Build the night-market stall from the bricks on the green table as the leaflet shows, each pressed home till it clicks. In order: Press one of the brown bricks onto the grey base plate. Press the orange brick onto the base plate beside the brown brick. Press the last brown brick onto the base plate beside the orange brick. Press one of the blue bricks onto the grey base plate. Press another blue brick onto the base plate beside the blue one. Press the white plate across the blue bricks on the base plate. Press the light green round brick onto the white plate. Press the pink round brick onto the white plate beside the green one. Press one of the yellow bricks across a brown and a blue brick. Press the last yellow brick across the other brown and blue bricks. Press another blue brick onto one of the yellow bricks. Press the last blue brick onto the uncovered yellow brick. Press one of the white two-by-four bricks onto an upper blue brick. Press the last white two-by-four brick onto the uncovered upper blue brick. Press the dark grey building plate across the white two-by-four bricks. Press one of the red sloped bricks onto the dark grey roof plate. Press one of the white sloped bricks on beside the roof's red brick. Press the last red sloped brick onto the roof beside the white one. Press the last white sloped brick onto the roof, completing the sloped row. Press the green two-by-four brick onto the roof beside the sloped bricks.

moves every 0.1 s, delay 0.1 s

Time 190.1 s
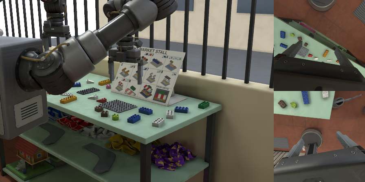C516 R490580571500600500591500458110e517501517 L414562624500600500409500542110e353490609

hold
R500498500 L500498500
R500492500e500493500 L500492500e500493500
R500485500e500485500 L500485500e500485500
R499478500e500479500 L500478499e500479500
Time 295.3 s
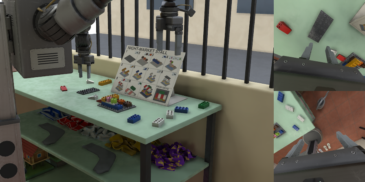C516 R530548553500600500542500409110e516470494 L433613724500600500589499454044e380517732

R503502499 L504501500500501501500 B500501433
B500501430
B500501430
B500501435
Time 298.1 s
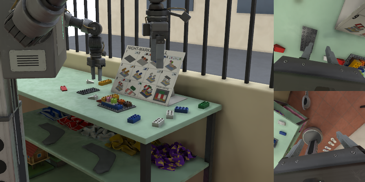C516 R516549508500600500509500400110e483470458 L441618734500600500576500435044e388525730

L489505552500496500500
L502505555501496500500
L512506557501496500500
L518506556501497500500
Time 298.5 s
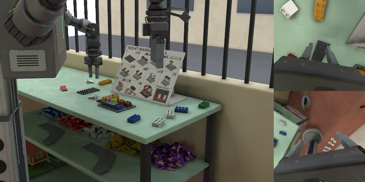C516 R516549508500600500509500400110e483470458 L438620760500600499580499440044e392523731

L520508553500497500500
L518509548501497500500
L514511535
L510512521
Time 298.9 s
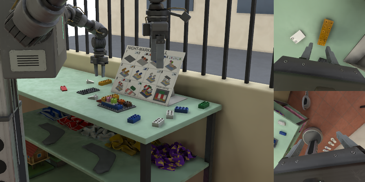C516 R517549508500600500509500400110e483470458 L444624779501600499582499443044e415526732

L505509509
hold
hold
hold
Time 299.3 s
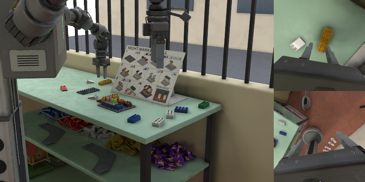C516 R517549508500600500509500400110e483470458 L445627782500600500582500443044e420528731

hold
hold
L501500499
L501500499500499500500
hold
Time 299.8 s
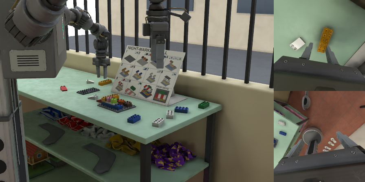C516 R517549508500600500509500400110e483470458 L446627782500600500582500443044e420528731

hold
L506503501500502500500
L512505501500504501500
L513507501
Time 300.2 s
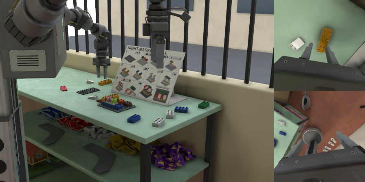C516 R516549508500600500509500400110e483470458 L447627782500600500582500442044e424530730

L510508501500502500500
L505512501
L501515500
L500513500
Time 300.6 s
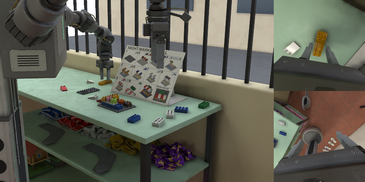C516 R517549508500600500509500400110e483470458 L451631782500600500580500440044e428533729

L501508500
L501503500
hold
hold
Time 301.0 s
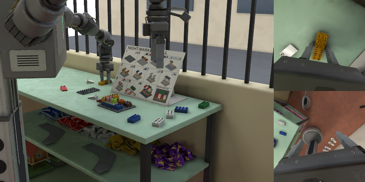C516 R517549508500600500509500400110e483470458 L451635782500600500580500440044e429536728

hold
hold
L500500500500500500460
L500500500500500500460
L500500500500500500460
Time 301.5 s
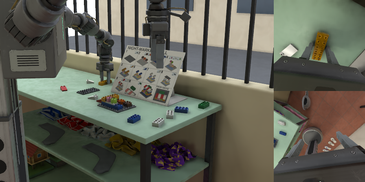C516 R517549508500600500509500400110e483470458 L451635782500600500580500440041e429536728

L500499500500500500467
L499498499
L499489498
L498479494
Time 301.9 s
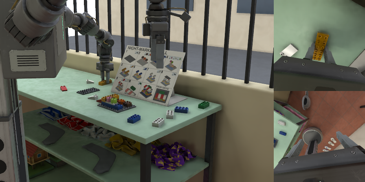C516 R517549508500600500509500400110e483470458 L451634782500600500580500440031e428534729

L495473479500501500500
L490472463
L487476450499502500500
L485483444499502500500
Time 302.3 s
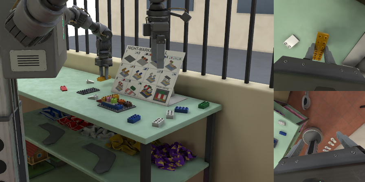C516 R517549508500600500509500400110e483470458 L448623771500600501580501439031e407523732

L485490441
L486494441499501500500
L487496440499502500500
L489497439499502500500
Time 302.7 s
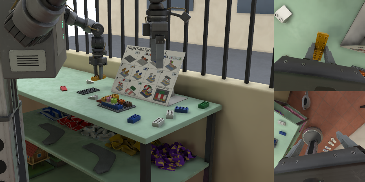C516 R516549508500600500509500400110e483470458 L443619750500600501578501438031e392522731

L494497438
L500498439499501500500
L506498438499502501500
L512498440499502501500
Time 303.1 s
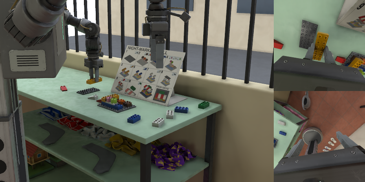C516 R516549508500600500509500400110e483470458 L440618725501600501577500436031e387521730

L518498441499502501500
L524498444
L530497446499502500500
L535497450e573505496
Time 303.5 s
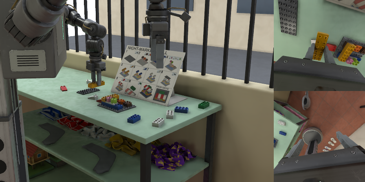C516 R516549508500600500509500400110e483470458 L448617700500600501575501434031e404522732

L539497452499502500500e579501488
L541497455
L540499455500501501500
L540500456500501500500e570500470
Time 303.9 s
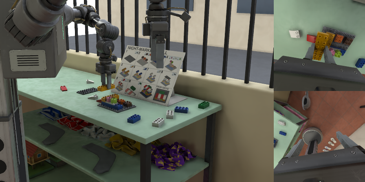C516 R517549508500600500509500400110e483470458 L466616678500600500573500432031e443524725

L539501459500502499500e561497469
L534503464e549498470
L523508475499501500500e531506477
L512512487e515508488
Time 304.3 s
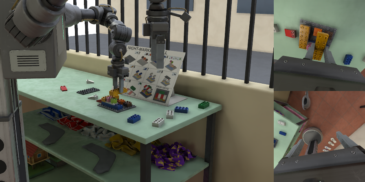C516 R517549508500600500509500400110e483470458 L480616662500600500572500430031e462523715

L504508496e504506496
hold
L500500500
hold
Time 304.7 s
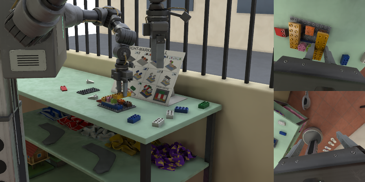C516 R517549509500600500509500400110e483470458 L483620659500600500571500430031e466526711

L500501500
L501509500
L503516500500501500500
L502516500
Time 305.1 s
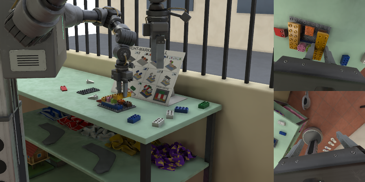C516 R517549508500600500509500400110e483470458 L483621659500600500571500430031e466527711

L501514500
L500510500
L499505500
L499504500
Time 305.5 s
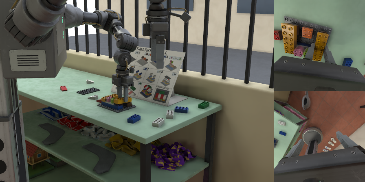C516 R517549508500600500509500400110e483470458 L484627659500600500571500429031e467531710

L499506500
L499510500
L500514501
L500518501
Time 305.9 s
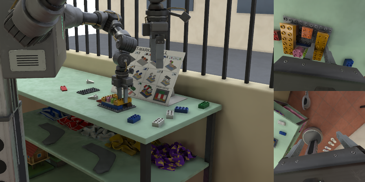C516 R516549508500600500509500400110e483470458 L484628659501600500571500429031e467532710

L500521501
L500521501
L500519501
L500503501
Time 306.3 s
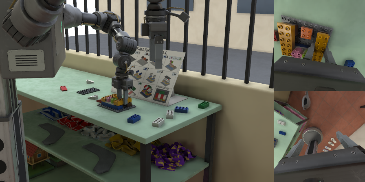C516 R516549508500600500509500400110e483470458 L484631659500600500571500429032e467534710

L500493501
L500492501500500500500
L500494500
hold
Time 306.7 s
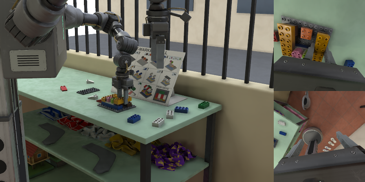C516 R517549508500600500509500400110e483470458 L484629659500600500571500429031e466533710

hold
L500501499
L500502499500501500500
L500503499
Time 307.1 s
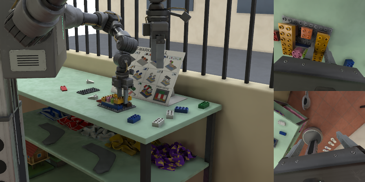C516 R517549508500600500509500400110e483470458 L484629659500600500571500429031e467533710

L500504499
L500504500
L500505501
L500508501
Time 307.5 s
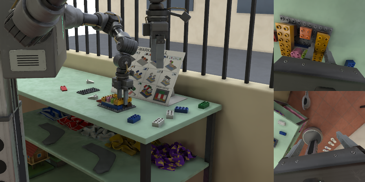C516 R517549508500600500509500400110e483470458 L484630658500600500570500429031e467534710

L499512500
L499517500
L499520500e501510497
L499516501
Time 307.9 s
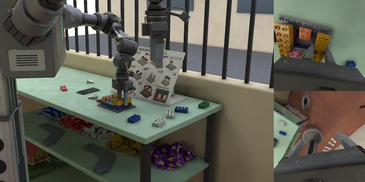C516 R516549508500600500509500400110e483470458 L484632658500600500570500429032e467535709

L500510501
L500502501
L500495501
L500493501
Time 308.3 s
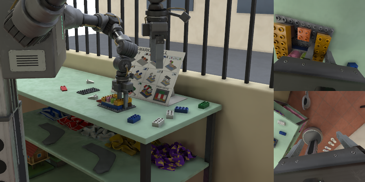C516 R516549508500600500509500400110e483470458 L484634658500600500570500429031e467535709

hold
hold
hold
L499500500
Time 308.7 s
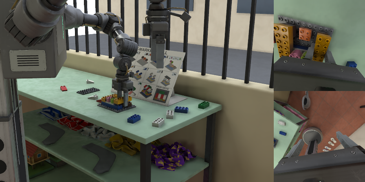C516 R516549508500600500509500400110e483470458 L484632658500600500570500429031e467534710

L499501500
L499502500
L499503499
L499504499
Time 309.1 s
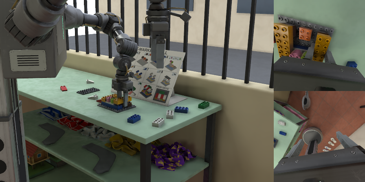C516 R517549508500600500509500400110e483470458 L483633659500600500570500429031e467535709

L500505500
L500508501
L500511501
L500516501
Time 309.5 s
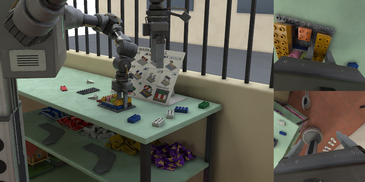C516 R516549508500600500509500400110e483470458 L483634658500600500570500429031e467536709

L500520501
L500521501
L499520501
L503502502
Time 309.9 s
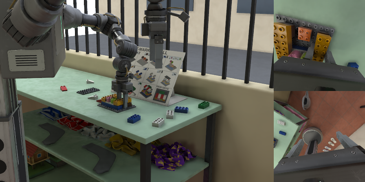C516 R516549508500600500509500400110e483470458 L483634658500600500570500429032e467536709

hold
hold
hold
hold
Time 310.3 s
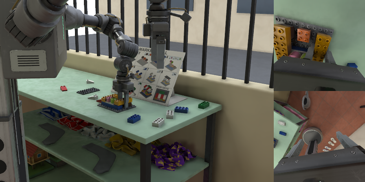C516 R517549508500600500509500400110e483470458 L484634659500600500570500429032e467536709

hold
L499502501500500500510
hold
hold
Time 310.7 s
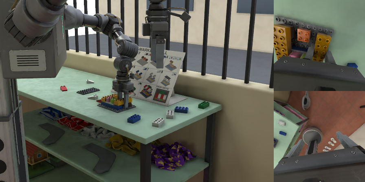C516 R517549508500600500509500400110e483470458 L484634659500600500570500429032e467536709

hold
hold
L500498500
L500493500
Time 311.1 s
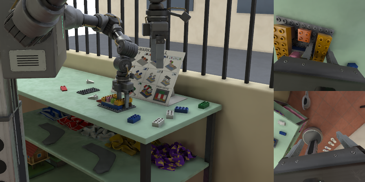C516 R516549508500600500509500400110e483470458 L484634659500600500570500429041e467536709

L500489500
L500486500
L500488500
L500492500
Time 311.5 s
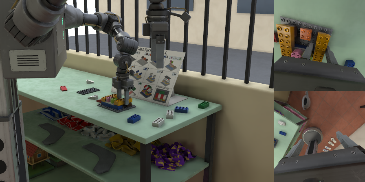C516 R517549508500600500509500400110e483470458 L484629659500600500570500429041e467533710

L500496500
hold
hold
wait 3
L499500500
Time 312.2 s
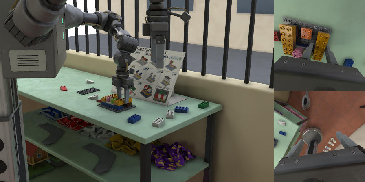C516 R517549508500600500509500400110e483470458 L484628659500600500570500429041e467532710

hold
hold
L500500500500500500460
hold
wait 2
